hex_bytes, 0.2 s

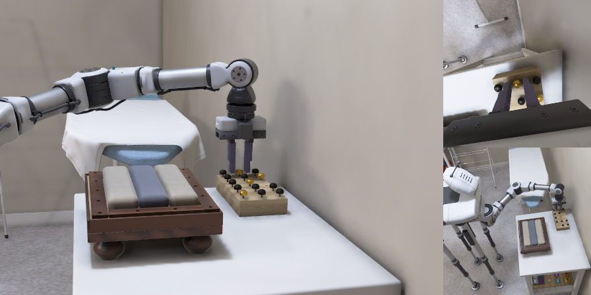R 50 327 1340, 0 100 0, 97 0 25, 25. Base. Camera 384, 0 20 98, 100 -2 0

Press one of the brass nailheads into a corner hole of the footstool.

800800800800800800FEF800800800
